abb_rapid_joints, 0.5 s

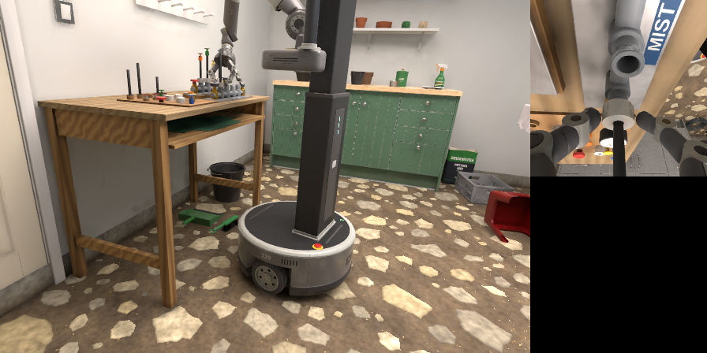R joints -18 41 -38 115 30 79 89, 486 20 932, -18 47 -87, -96 -27 5, 41, tips 0 -33 176, 30 110 169, 0 31 178, -30 108 169. Torso joints 802. Base. Camera -606 1357 999, 48 -81 -32, -85 -52 5
MoveAbsJ [-18.5,40.7,-38.0,114.7,30.5,78.9,88.8], vmax, fine, tool0;
g_MoveTo 40.9;
Set_thumb [0.0,-33.2,175.8];
Set_index [30.3,109.7,169.0];
Set_middle [0.0,31.0,178.3];
Set_ring [-30.3,108.0,169.1];
Set_torso [802.2];
Set_base [0.0,0.0,0.0];

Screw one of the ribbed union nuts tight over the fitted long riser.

MoveAbsJ [-18.8,44.6,-29.3,101.2,4.4,85.9,68.6], vmax, fine, tool0;
g_MoveTo 42.4;
Set_thumb [0.0,-34.1,175.8];
Set_index [30.3,123.9,157.6];
Set_middle [0.0,31.2,178.3];
Set_ring [-30.3,124.2,156.8];
Set_base [0.2,0.0,0.0];
